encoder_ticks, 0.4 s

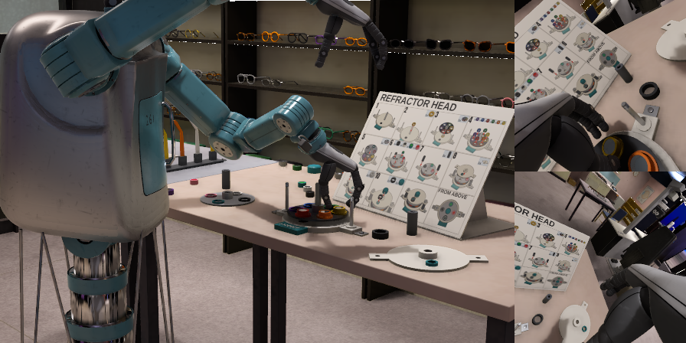R joints 128 9 -97 83 86 -82 74, 525 13 1230, 0 0 -100, 100 0 0, 96, tips 15 -12 123, 21 106 124, 4 106 125. L joints 44 22 -50 106 8 -100 67, 513 143 912, 0 0 -100, -94 -35 0, 36, tips 15 -21 125, 24 -72 126, 7 -72 125. Torso joints 341. Base. Camera 504 -1558 1340, -10 97 -21, 99 10 0
3503,2150,942,2990,3028,1120,2895,96,15,-12,123,21,106,124,4,106,125,2546,2299,1482,3251,2144,913,2812,36,15,-21,125,24,-72,126,7,-72,125,341,0,0,2048

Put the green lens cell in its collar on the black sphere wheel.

3503,2149,942,2990,3028,1120,2895,96,15,-12,123,21,106,124,4,106,125,2611,2309,1521,3321,2208,804,2789,36,15,-21,125,24,-72,126,7,-72,125,342,0,0,2048
